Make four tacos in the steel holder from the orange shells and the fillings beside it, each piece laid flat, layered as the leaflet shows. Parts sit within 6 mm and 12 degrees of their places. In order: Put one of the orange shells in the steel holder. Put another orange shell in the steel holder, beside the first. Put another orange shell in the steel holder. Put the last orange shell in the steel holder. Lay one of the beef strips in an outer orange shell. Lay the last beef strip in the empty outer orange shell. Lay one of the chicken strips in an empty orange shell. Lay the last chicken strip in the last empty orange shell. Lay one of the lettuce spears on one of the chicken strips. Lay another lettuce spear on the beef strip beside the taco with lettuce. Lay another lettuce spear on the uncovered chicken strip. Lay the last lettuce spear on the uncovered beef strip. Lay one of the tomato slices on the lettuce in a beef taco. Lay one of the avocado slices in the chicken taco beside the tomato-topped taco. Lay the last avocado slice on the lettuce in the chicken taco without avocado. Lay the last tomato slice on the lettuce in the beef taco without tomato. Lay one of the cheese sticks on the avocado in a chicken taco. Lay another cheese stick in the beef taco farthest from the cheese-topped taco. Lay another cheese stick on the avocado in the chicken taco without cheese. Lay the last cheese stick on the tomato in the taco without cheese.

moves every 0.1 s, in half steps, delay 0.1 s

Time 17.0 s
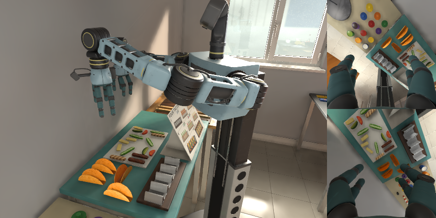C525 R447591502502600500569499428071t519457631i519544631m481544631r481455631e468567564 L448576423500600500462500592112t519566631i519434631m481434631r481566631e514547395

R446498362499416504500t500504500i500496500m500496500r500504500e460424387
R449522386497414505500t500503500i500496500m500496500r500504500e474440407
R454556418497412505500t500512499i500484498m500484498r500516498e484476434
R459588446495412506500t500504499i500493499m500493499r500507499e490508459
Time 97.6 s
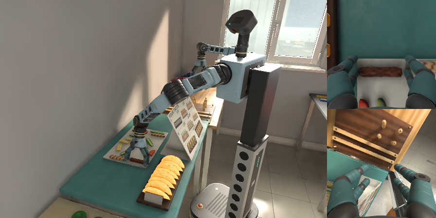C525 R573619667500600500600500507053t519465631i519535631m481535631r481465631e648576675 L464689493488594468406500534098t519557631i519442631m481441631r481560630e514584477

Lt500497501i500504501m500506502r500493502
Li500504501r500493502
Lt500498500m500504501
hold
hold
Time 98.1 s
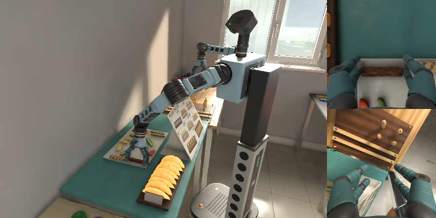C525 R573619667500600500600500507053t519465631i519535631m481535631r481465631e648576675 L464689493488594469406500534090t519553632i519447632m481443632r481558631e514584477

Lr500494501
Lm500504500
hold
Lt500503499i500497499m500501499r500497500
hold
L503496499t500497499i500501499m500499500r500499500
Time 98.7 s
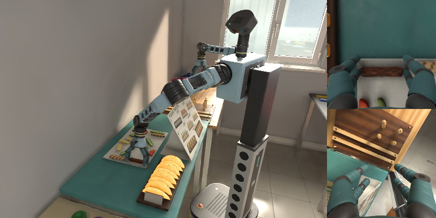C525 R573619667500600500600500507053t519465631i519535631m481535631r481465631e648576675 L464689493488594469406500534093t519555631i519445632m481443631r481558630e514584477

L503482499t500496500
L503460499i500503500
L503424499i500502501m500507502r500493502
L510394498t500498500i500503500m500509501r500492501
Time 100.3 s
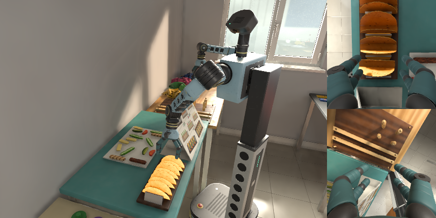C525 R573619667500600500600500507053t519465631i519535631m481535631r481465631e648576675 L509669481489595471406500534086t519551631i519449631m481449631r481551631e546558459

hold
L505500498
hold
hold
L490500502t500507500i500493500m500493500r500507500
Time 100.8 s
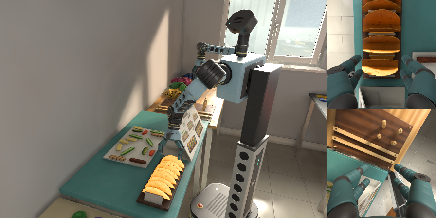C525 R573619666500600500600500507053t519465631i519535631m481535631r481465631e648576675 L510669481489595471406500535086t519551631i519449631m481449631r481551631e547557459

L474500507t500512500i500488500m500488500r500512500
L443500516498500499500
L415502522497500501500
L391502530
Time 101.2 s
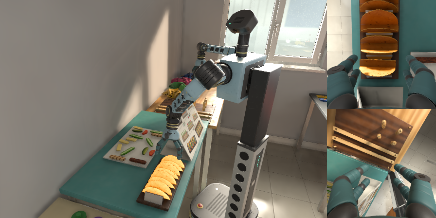C525 R573619667500600500600500507053t519465631i519535631m481535631r481465631e648576675 L505669482490595471406500534108t519562631i519438631m481438631r481562631e542560460

L377504534497500501500
L371502537
L368502538496502503500
L374502537
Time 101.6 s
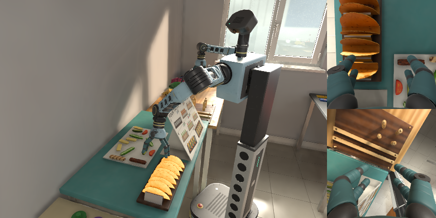C525 R573619666500600500600500507053t519465631i519535631m481535631r481465631e648576675 L486670487490595469406501534110t519563631i519437631m481437631r481563631e531568464

L382502534
L405500528
L431500521
L462498512498500504500
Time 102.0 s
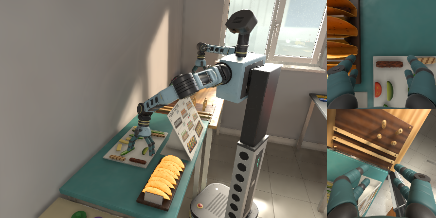C525 R573619666500600500600500507053t519465631i519535631m481535631r481465631e648576675 L468671492490594469406501535110t519563631i519437631m481437631r481563631e522575469

L484498505
hold
hold
hold
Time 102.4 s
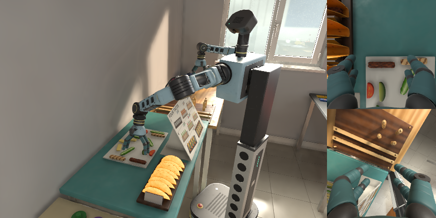C525 R573619666500600500600500507053t519465631i519535631m481535631r481465631e649576675 L464671493489594468406500535110t519563631i519437631m481437631r481563631e520576471

hold
L503512499
L503526499
L504552497
L504570497500498500500
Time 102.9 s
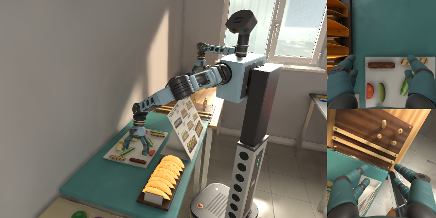C525 R573619666500600500600500507053t519465631i519535631m481535631r481465631e648576675 L464673493488594468406500535110t519563631i519437631m481437631r481563631e519577472

L504578497
L504574497
L503560499
L503544499
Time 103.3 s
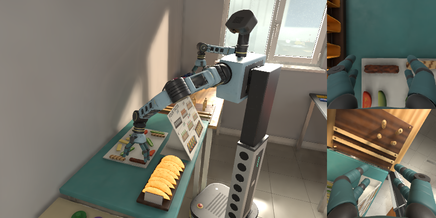C525 R573619666500600500600500507053t519465631i519535631m481535631r481465631e648576675 L464685492489594468406501534110t519563631i519437631m481437631r481563631e515582476

L503526499
hold
hold
hold
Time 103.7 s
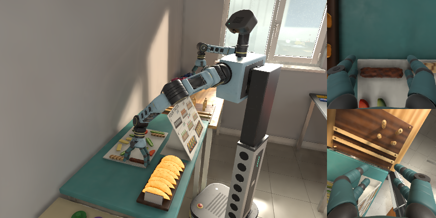C525 R573619666500600500600500507053t519465631i519535631m481535631r481465631e649576675 L464689492489594468406500534110t519563631i519437631m481437631r481564631e514584477

L502500501
hold
Lt500494500i500507500m500506500r500493500
Lt500494501i500503501m500504501r500496501
L502498501t500497501i500506502m500506502r500493502
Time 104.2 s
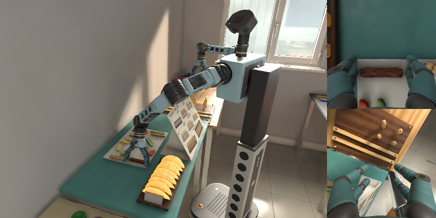C525 R573619666500600500600500507053t519465631i519535631m481535631r481465631e648576675 L464689492488594468406500534101t519558631i519441631m481439631r481562630e514584477

Lt500498500i500505501m500506501r500492502
Lm500506501
Lt500499500i500503500
Lt500499500i500502500m500504500r500494501
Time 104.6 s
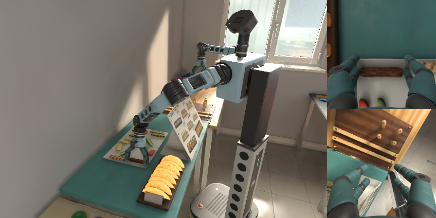C525 R573619667500600500600500507053t519465631i519535631m481535631r481465631e648576675 L464689493488594468406500534094t519556632i519446632m481443632r481559631e514584477

Li500502500r500494501
Lt500499500
Lt500499500m500503501r500494501
Lt500499500i500501500m500504501
Lt500499500i500501500r500494501
L504490497t500499500i500501500r500494501
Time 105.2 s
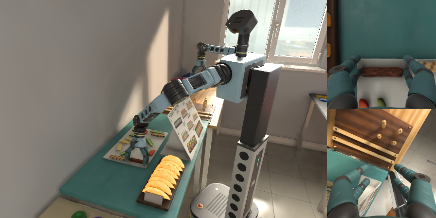C525 R573619667500600500600500507053t519465631i519535631m481535631r481465631e648576675 L464689493488594468406500534091t519555632i519448632m481444632r481558631e514584477

L504474497i500501500
L501442498
L503406499r500495501
L521384495e548450450
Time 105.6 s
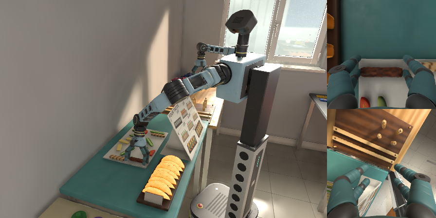C525 R573619666500600500600500507053t519465631i519535631m481535631r481465631e648576675 L464685492489594468406500534089t519554632i519448632m481444632r481557631e516580474

L549380487e565442443
L586408477503500499500e581444438
L617446468
L638480463504500497500
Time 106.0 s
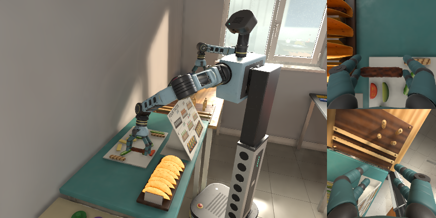C525 R573619667500600500600500507053t519465631i519535631m481535631r481465631e648576675 L472668490488594468406499534089t519554632i519449632m481444632r481557631e528571465

L651500460
L652508461504500497500
L650512462
L631510468504500497500e568456485
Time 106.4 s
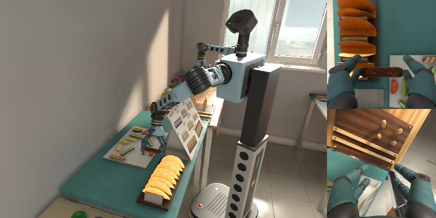C525 R573619666500600500600500507053t519465631i519535631m481535631r481465631e648576675 L494667484488595470406499535089t519554632i519449632m481444632r481557631e541562460

L601508473
L567504483
hold
hold
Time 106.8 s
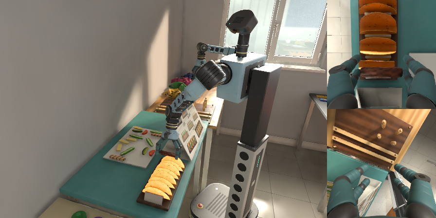C525 R573619666500600500600500507053t519465631i519535631m481535631r481465631e648576675 L509669480488595471406499535089t519554632i519449632m481444632r481557631e547558459

L507500499
hold
hold
hold
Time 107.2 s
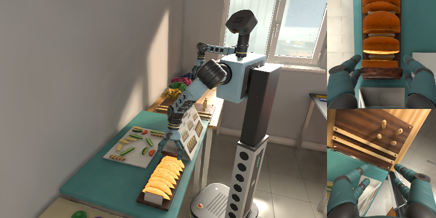C525 R573619667500600500600500507053t519465631i519535631m481535631r481465631e648576675 L510669480489595471406500535089t519554632i519449632m481444632r481557631e548558459

hold
hold
L500514500
L500530500
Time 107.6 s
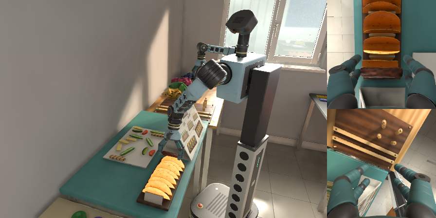C525 R573619667500600500600500507053t519465631i519535631m481535631r481465631e648576675 L510669480489595471406500535089t519554632i519449632m481444632r481557631e547558459

L499554502500498500500
L499568502
L501572503
L502566501
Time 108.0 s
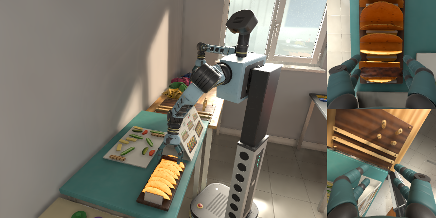C525 R573619666500600500600500507053t519465631i519535631m481535631r481465631e648576675 L509679480490595471406500534089t519554632i519449632m481444632r481557631e540564460

L502552501
L503540499
L503524499
hold
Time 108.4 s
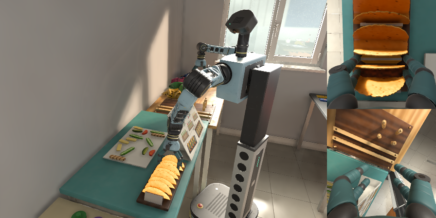C525 R573619666500600500600500507053t519465631i519535631m481535631r481465631e648576675 L509686480489595471406500534089t519554632i519449632m481444632r481557631e534568461

hold
hold
hold
hold
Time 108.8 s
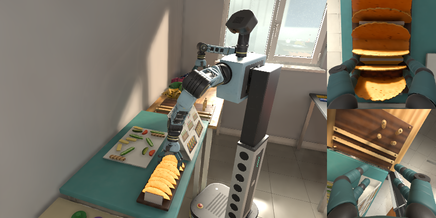C525 R573619666500600500600500507053t519465631i519535631m481535631r481465631e648576675 L509687480490595471406500534089t519554632i519449632m481444632r481557631e534569462

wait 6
Lt500502500i500497500m500501500r500498501
Lt500506500i500492500m500496500r500503501
Lt500508499i500489499m500494499r500506500
Lm500494500r500506500
Lr500503500
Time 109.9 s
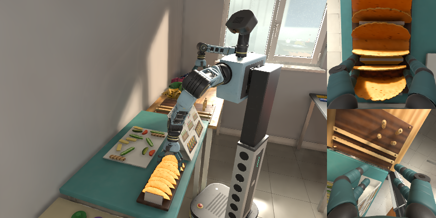C525 R573619666500600500600500507053t519465631i519535631m481535631r481465631e648576675 L509687480489595471406500534106t519561631i519439632m481439631r481562631e534569462

L502496501t500502500r500501500
L502484501
L503464499
L503432499e555460481
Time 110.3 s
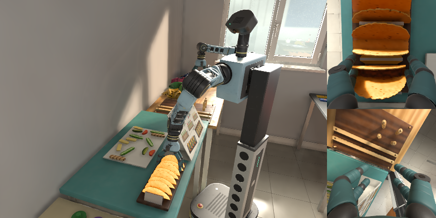C525 R573619666500600500600500507053t519465631i519535631m481535631r481465631e648576675 L509685480489595471406500534110t519563631i519437631m481437631r481563631e535568461

L497404501
L477392506
L450400515
L414434523
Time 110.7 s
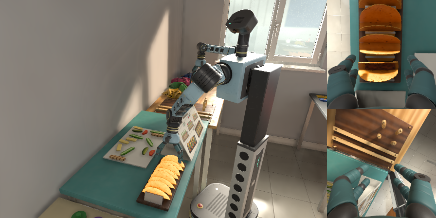C525 R573619666500600500600500507053t519465631i519535631m481535631r481465631e648576675 L507670481489595471406500534110t519563631i519437631m481437631r481563631e545560459

L385468531498498499500
L367494536
L360506537
L359508538499498502500
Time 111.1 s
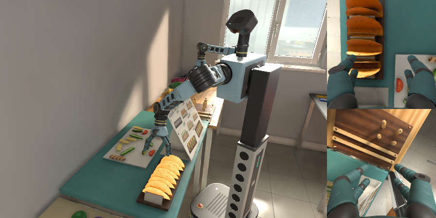C525 R573619667500600500600500507053t519465631i519535631m481535631r481465631e648576675 L488667486491595470406501533110t519563631i519437631m481437631r481563631e535565462

L362508537498498504500
L363506540
L363508540498498504500
L361508539498498504500
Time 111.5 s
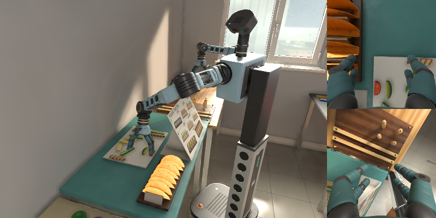C525 R573619666500600500600500507053t519465631i519535631m481535631r481465631e649576675 L466668491491595469405501532110t519563631i519437631m481437631r481563631e522575469

L362508537
L365508537498498504500
L377508534
L403506527
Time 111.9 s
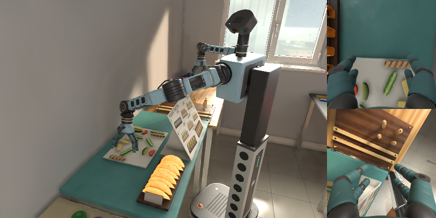C525 R573619666500600500600500507053t519465631i519535631m481535631r481465631e649576675 L444670497492595468405502530110t519563631i519437631m481437631r481563631e510585482

L431502521497500505500
L461500511
hold
hold
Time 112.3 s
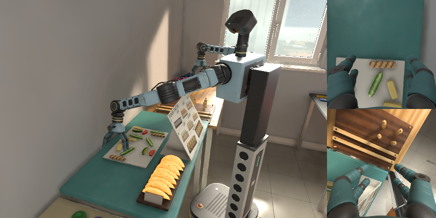C525 R573619667500600500600500507053t519465631i519535631m481535631r481465631e649576675 L435671500491594468405501530110t519563631i519437631m481437631r481563631e506589490

hold
hold
L503500499t500499500i500501500
L503510499t500496501i500505501m500505501r500495501
L503524499t500488503i500518504m500517504r500483504
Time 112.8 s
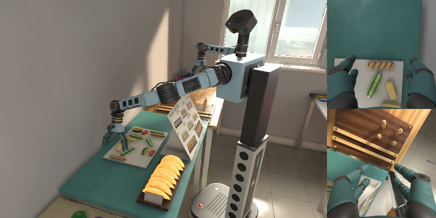C525 R573619666500600500600500507053t519465631i519535631m481535631r481465631e649576675 L435671500490594467405500530108t519563631i519438631m481437631r481563631e506589490

L503550499t500496501i500506502m500506502r500494502e491518527
L503570499t500490501i500516502m500516502r500484502
L503576499t500506498i500491497m500492497r500508497
L503572499m500491497
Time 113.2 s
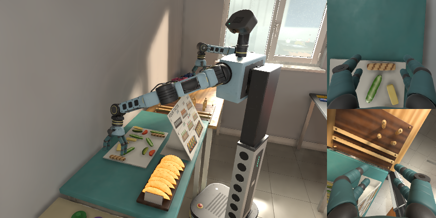C525 R573619666500600500600500507053t519465631i519535631m481535631r481465631e649576675 L435679499490594467405500530085t519553633i519451634m481450634r481550634e505593495

L504558500
L504544500
hold
L504512500
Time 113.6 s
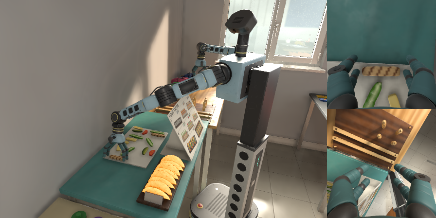C525 R573619666500600500600500507053t519465631i519535631m481535631r481465631e649576675 L435688499490594467405500530105t519561631i519440631m481439631r481560631e504597499

hold
hold
Lt500495500i500505500m500504500r500495500
hold
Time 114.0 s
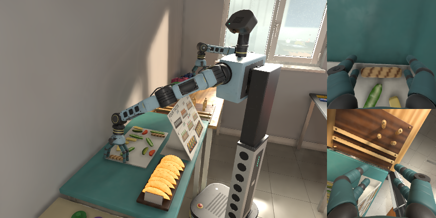C525 R573619666500600500600500507053t519465631i519535631m481535631r481465631e649576675 L435689499490594467405500530103t519560631i519440631m481439631r481561631e504598500

L502498501t500495500i500505500m500505500r500494500
Lt500496500i500504500m500506500r500494500
Lt500499500i500501500m500503501r500498501
Lt500497500i500505500m500506501r500494501
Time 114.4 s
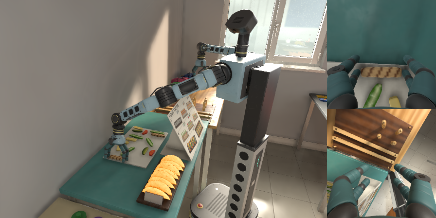C525 R573619667500600500600500507053t519465631i519535631m481535631r481465631e649576675 L435689500490594467405500530092t519554631i519446631m481443631r481556631e504598500

Lt500497500i500505500r500494501
L503500499i500505501
Lt500501500i500498500m500503500r500499500
hold
Lr500499500
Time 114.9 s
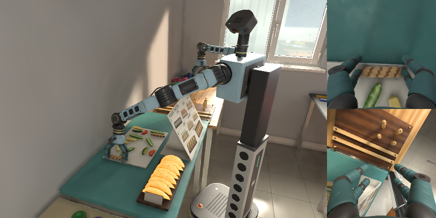C525 R573619667500600500600500507053t519465631i519535631m481535631r481465631e649576675 L435689500490594468405500530087t519552631i519449632m481444631r481554631e504598500

Lm500504500
hold
Lr500498501
Lm500504501
L503498499t500496500i500504500
L503486499t500497501i500505501m500508502r500494501
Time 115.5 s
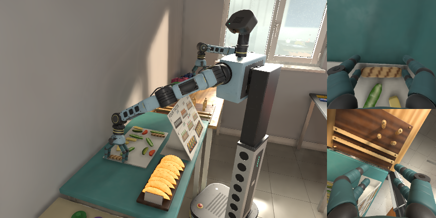C525 R573619667500600500600500507053t519465631i519535631m481535631r481465631e649576675 L435689500489594468405500530089t519552631i519447631m481445631r481555631e504598499

L503468499t500498500m500507501
L506436496
L515408492
L536390482500502500500
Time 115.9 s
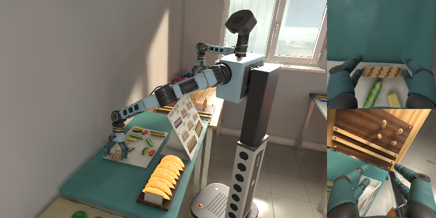C525 R573619666500600500600500507053t519465631i519535631m481535631r481465631e649576675 L435682499489594467405500530082t519550631i519452632m481446631r481555631e505593494

L560390470501502498500
L585412456
L607440444
L621470438502500496500
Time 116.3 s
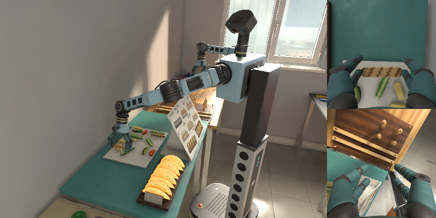C525 R573619666500600500600500507053t519465631i519535631m481535631r481465631e649576675 L446668494489594468405499532082t519550631i519452632m481446631r481555631e513582479

L630488434502502496500
L633500433e584442428
L633504433504502497500
L633506433
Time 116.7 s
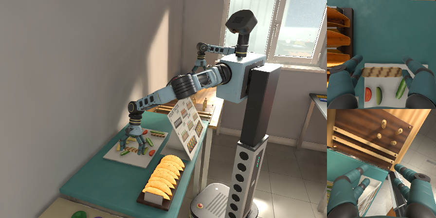C525 R573619666500600500600500507053t519465631i519535631m481535631r481465631e648576675 L465667484488594468406499533082t519550631i519452632m481446631r481555631e526573466

L633506433
L633506433502500496500e583446466
L632506435502500496500e587446470
L628506437502502496500e583450477
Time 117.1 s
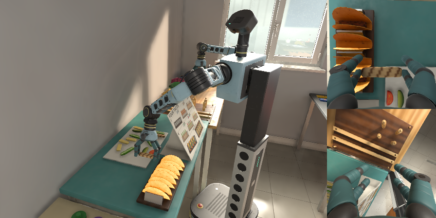C525 R573619666500600500600500507053t519465631i519535631m481535631r481465631e648576675 L485668473489595470406499533082t519550631i519452632m481446631r481555631e539564460

L620506440
L599504452
L572502465503500499500
L544502480
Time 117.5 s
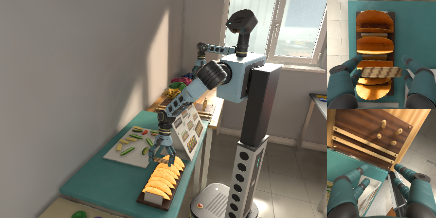C525 R573619666500600500600500507053t519465631i519535631m481535631r481465631e648576675 L501669465489595470406500534082t519550631i519452632m481446631r481555631e549557458

hold
hold
hold
L503498499
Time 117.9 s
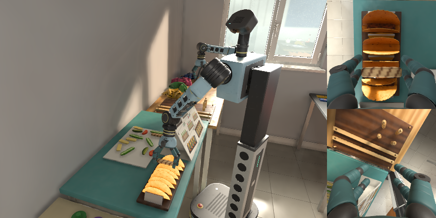C525 R573619666500600500600500507053t519465631i519535631m481535631r481465631e648576675 L503669464489595471406500534082t519550631i519452632m481446631r481555631e551556458

hold
hold
hold
hold
L502498501
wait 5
L502512501
L502528501
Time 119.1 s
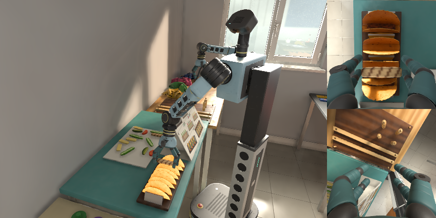C525 R573619666500600500600500507053t519465631i519535631m481535631r481465631e648576675 L503669464489595471406500534082t519550631i519452632m481446631r481555631e551556458

L502552501
L502568501
L503572499
L502566501
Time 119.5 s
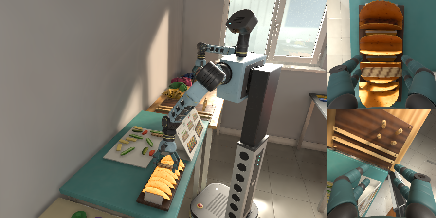C525 R573619667500600500600500507053t519465631i519535631m481535631r481465631e648576675 L503678464490595471406500534082t519550631i519452632m481446631r481555631e545562458

L503552499
L504540500
Le485520503
L502512501
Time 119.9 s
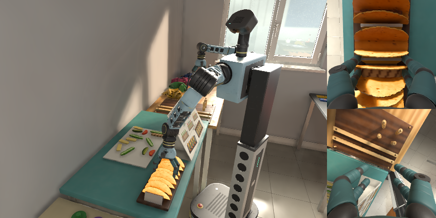C525 R573619666500600500600500507053t519465631i519535631m481535631r481465631e648576675 L503686464490595471406500534084t519550631i519450632m481446631r481555631e540566459

hold
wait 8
Lt500501500i500501500m500505501r500495501
Lt500504500i500496500m500500501r500499501
Lt500509500i500491499m500495500r500504500
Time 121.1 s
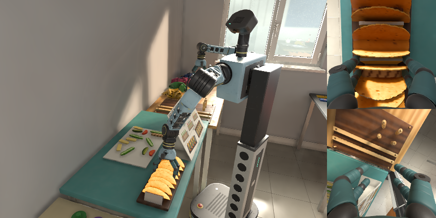C525 R573619666500600500600500507053t519465631i519535631m481535631r481465631e648576675 L503686464489595471406500534085t519551631i519450632m481446631r481555631e540567459

Lt500509500i500490499m500493500r500506500
Li500492499m500494500
hold
L503492499m500499500
